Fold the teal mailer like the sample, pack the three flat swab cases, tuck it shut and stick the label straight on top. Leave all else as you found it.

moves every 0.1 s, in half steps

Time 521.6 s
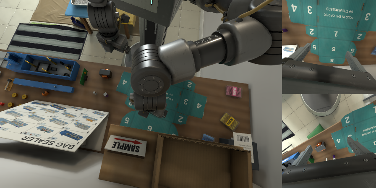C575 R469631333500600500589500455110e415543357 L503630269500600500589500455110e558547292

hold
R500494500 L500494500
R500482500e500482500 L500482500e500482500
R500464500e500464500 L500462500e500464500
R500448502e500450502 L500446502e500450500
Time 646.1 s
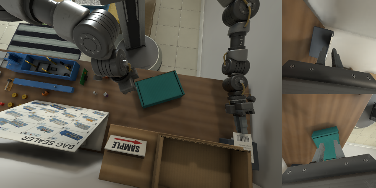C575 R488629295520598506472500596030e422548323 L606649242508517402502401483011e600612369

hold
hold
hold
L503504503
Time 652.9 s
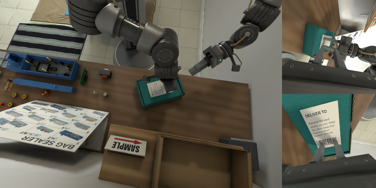C575 R529651302520598505472500596030e462567328 L550631308424549458452413486030e629573393

hold
hold
hold
R498474502500500500512 L500494508500500500511
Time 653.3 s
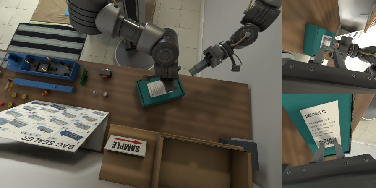C575 R529651302520598505472501596030e462567328 L550631308424549458452413486030e629573393

R491440504502500500523 L500486520500500500523
R459414510 L502478531
R422418522500500500529 L500474539500500500517
R392430526e373442473 L499474541
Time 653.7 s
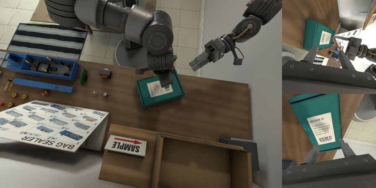C575 R520637304520598505472501596064e453557326 L551627314424549457452413486064e631572397

R380444527500500498506e363448479 L498474538500502498506
R375452529 L500476539
R379454529502500500500 L502476537500500500500
R400462526 L501480533
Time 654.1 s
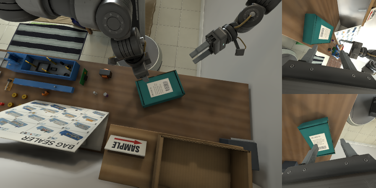C575 R497627309520598505472501596070e427549323 L551622321424549458452413486070e634569404

R428472519 L501484525
R461488510
hold
hold
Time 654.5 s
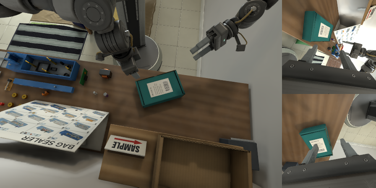C575 R490625311520598505472500596070e417547324 L551621324424549458452413486070e635569407

hold
R500500502
hold
hold
R498500502
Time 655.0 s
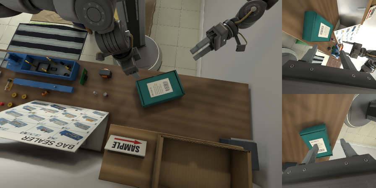C575 R490625311520598506472500596070e417547324 L551621324424549458452413486070e635569407

hold
hold
hold
hold
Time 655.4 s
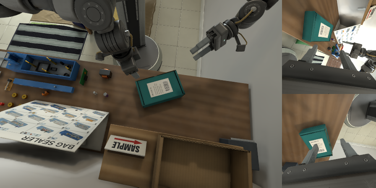C575 R490625312520598506472500596070e417547324 L551621324424549458452413486070e635569407

hold
hold
hold
hold
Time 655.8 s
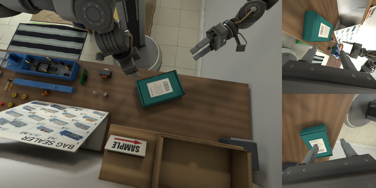C575 R490625312520598506472500596070e417547324 L551621324424549458452413486070e635569407

done
